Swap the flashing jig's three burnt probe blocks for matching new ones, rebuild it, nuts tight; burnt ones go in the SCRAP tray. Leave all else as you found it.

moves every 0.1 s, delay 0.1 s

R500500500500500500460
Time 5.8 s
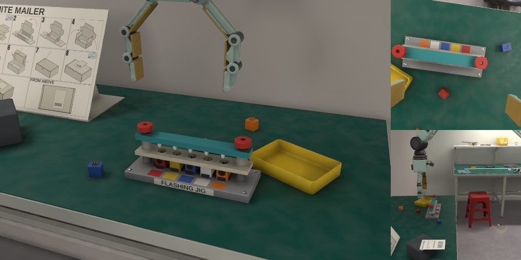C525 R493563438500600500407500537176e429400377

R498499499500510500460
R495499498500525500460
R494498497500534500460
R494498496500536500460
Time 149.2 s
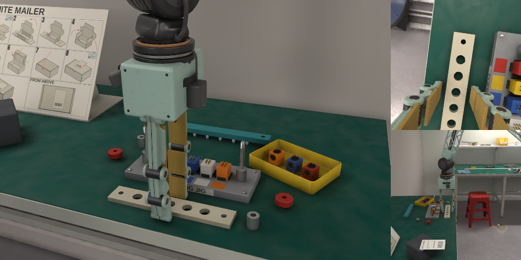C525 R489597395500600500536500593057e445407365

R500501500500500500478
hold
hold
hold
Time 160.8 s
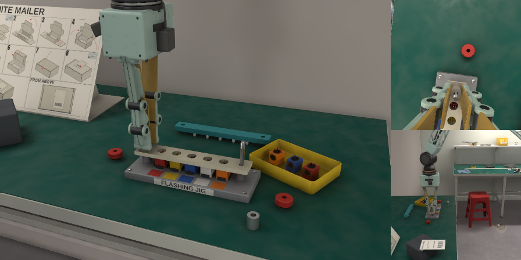C525 R476585428500600500536500593023e428403381

hold
hold
R500494500
R500485500
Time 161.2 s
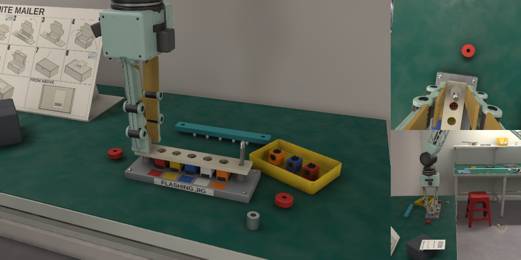C525 R476585428500600500536500593037e428403381

R500477500
R500473500
R506472494
R518474482
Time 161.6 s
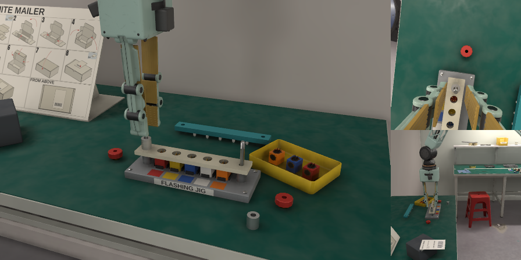C525 R476575428500600500536500593037e425398377

R531483470
R540496461
R545507457
R546514455
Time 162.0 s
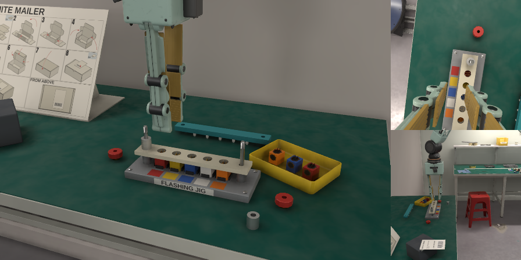C525 R490569414500600500536500593037e429394367

R544517456
R544520457
R543522458
R540525460
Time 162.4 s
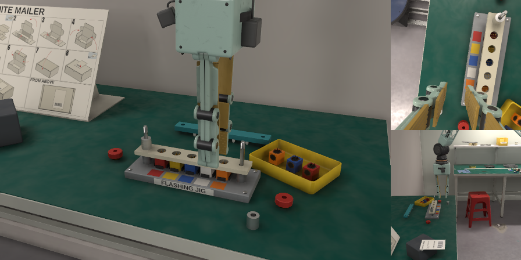C525 R509577395498600501536500593037e444400357

R533524468
R522523479
R512516489
R504507496
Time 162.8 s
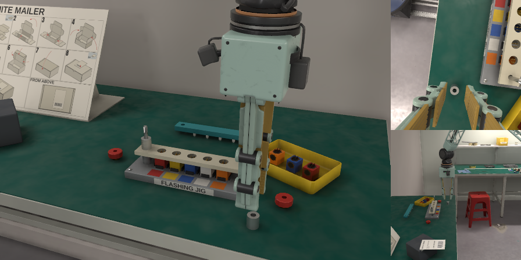C525 R522587383498600501536500593037e456409350

hold
hold
hold
R500508501
